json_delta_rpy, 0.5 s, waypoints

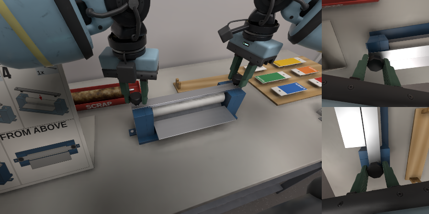R 501 -345 136, 1 0 -100, 99 14 1, 32. L 500 -45 137, 0 1 -100, -36 -93 -1, 32. Base. Head -16 45. Camera 207 -23 390, 68 -20 -70, -28 -96 0

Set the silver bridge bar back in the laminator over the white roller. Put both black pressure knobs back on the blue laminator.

{"right": {"position": {"x": -1.1, "y": -0.8, "z": -2.1}, "rotation": {"roll": 0.3, "pitch": 0.1, "yaw": -45.6}, "grip": 0.20}, "left": {"position": {"x": -0.2, "y": -0.6, "z": -2.2}, "rotation": {"roll": 0.0, "pitch": 0.0, "yaw": -44.9}, "grip": 0.20}, "base": {"forward": -0.1, "left": -0.1, "turn_left": 0.0}, "head": {"pan": 0.1, "tilt": -0.1}}
